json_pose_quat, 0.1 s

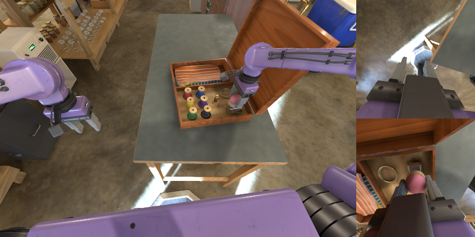R 495 -307 92, 0 0 -100, -100 -7 0, 53. L 389 255 162, 0 0 -100, 2 -100 0, 46. Base. Camera 119 -9 584, 53 -6 -84, -12 -99 0
{"right": {"position": [0.495, -0.307, 0.092], "rotation": [0.001, 0.733, -0.681, 0.001], "gripper": 0.053}, "left": {"position": [0.389, 0.255, 0.162], "rotation": [0.000, 1.000, 0.011, 0.000], "gripper": 0.046}, "base": [0.000, 0.000, 0.000]}

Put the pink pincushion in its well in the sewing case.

{"right": {"position": [0.530, -0.309, 0.092], "rotation": [-0.002, 0.716, -0.698, -0.002], "gripper": 0.048}}
